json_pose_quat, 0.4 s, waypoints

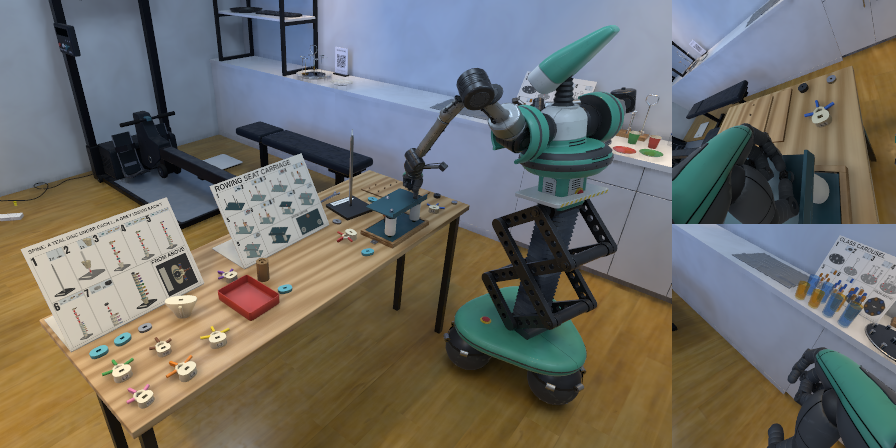R 546 -363 169, 27 22 -94, 64 -77 1, 34, tips 16 13 110, 15 80 110, 6 44 74, -10 40 66, -21 39 60. L 286 433 125, 0 0 -100, -77 64 0, 2, tips 18 -34 106, 18 -60 108, 7 -43 74, -10 -40 65, -22 -39 59. Base. Camera -1009 1512 940, 76 -43 -49, -49 -87 1
{"right": {"position": [0.546, -0.363, 0.169], "rotation": [0.057, -0.926, -0.334, -0.167], "gripper": 0.034, "thumb": [0.016, 0.013, 0.110], "index": [0.015, 0.080, 0.110], "middle": [0.006, 0.044, 0.074], "ring": [-0.010, 0.040, 0.066], "little": [-0.021, 0.039, 0.060]}, "left": {"position": [0.286, 0.433, 0.125], "rotation": [0.002, 0.426, -0.905, 0.002], "gripper": 0.002, "thumb": [0.018, -0.034, 0.106], "index": [0.018, -0.060, 0.108], "middle": [0.007, -0.043, 0.074], "ring": [-0.010, -0.040, 0.065], "little": [-0.022, -0.039, 0.059]}, "base": [0.000, 0.000, 0.000]}

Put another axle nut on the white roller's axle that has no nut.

{"right": {"rotation": [0.057, -0.926, -0.334, -0.166], "middle": [0.006, 0.044, 0.075], "ring": [-0.010, 0.040, 0.065], "little": [-0.021, 0.039, 0.059]}, "left": {"position": [0.288, 0.431, 0.125], "rotation": [0.002, 0.168, -0.986, 0.001], "gripper": 0.000, "thumb": [0.020, -0.051, 0.096], "index": [0.022, -0.043, 0.098], "middle": [0.007, -0.043, 0.071], "ring": [-0.010, -0.040, 0.062], "little": [-0.020, -0.040, 0.056]}}
